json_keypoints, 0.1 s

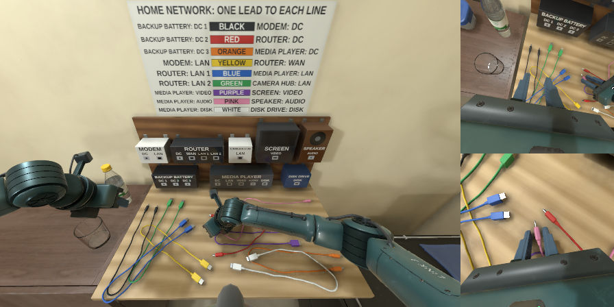R 473 67 17, 35 36 -86, 72 -70 1, 22. L 413 319 216, 49 1 -87, 1 -100 0, 30. Base. Head 0 34. Camera 118 0 588, 83 0 -56, 0 -100 0
{"right": {"points": [430.2, 23.8, 120.8, 457.7, 81.1, 16.9, 487.8, 51.9, 17.2]}, "left": {"points": [353.6, 318.7, 320.4, 413.3, 294.6, 216.1, 412.6, 344.3, 216.0]}, "base": [0.0, 0.0, 0.000], "head": [0.001, 0.598]}

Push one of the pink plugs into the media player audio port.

{"right": {"points": [430.2, 23.7, 117.1, 457.8, 81.0, 13.2, 487.8, 51.7, 13.5]}, "left": {"points": [353.5, 318.6, 320.6, 413.1, 294.5, 216.3, 412.4, 344.1, 216.3]}}
